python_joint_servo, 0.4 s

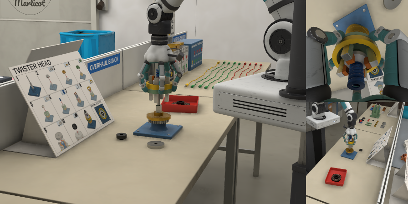R joints -2 20 116 0 44 -30, 527 20 163, 0 0 -100, 84 54 0, 85, tips 0 -51 146, 47 -15 146, 29 40 146, -30 41 146, -50 -15 146. Torso joints 745. Camera -504 1169 490, 66 -71 -24, -73 -68 1
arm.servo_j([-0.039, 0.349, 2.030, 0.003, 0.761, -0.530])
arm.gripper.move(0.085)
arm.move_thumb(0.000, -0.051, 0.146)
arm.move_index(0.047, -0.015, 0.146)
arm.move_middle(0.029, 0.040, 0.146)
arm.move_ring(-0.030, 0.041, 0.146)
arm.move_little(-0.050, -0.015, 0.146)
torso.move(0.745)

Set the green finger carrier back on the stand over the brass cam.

arm.servo_j([-0.040, 0.382, 2.033, 0.002, 0.723, -0.529])
arm.gripper.move(0.071)
arm.move_thumb(0.000, -0.017, 0.134)
arm.move_index(0.004, -0.002, 0.126)
arm.move_middle(0.003, 0.004, 0.126)
arm.move_ring(-0.003, 0.003, 0.126)
arm.move_little(-0.004, -0.006, 0.126)
